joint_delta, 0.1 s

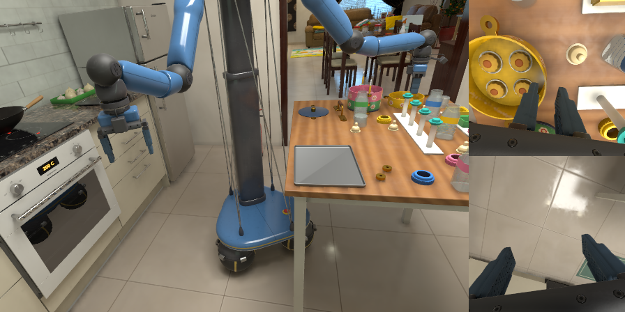R joints 37 29 85 0 -114 -37, 491 -525 201, 0 0 -100, 0 100 0, 94. L joints 73 33 60 0 -93 154, 240 737 96, 0 0 -100, 74 -68 0, 26. Torso joints 803. Base. Camera 1210 -412 519, -85 21 -48, 29 95 -10

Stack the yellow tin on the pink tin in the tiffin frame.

L499497490499515581500
